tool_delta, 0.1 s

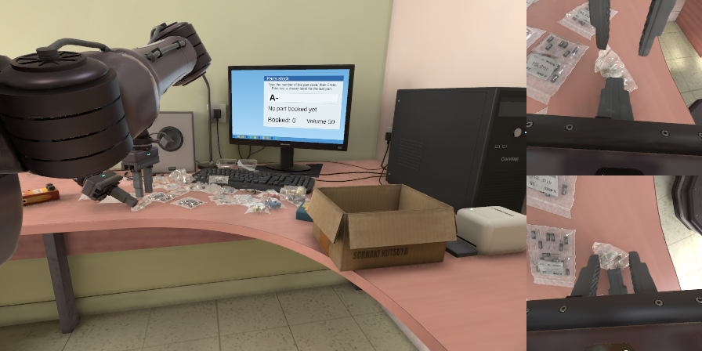R -336 267 794, 0 100 -2, -18 -2 -98, 35. L -377 304 803, 85 52 -6, -7 0 -100, 0. Camera 321, 0 26 96, 100 -1 0

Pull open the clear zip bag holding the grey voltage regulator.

R498498500499499517500 L497500501500499500500
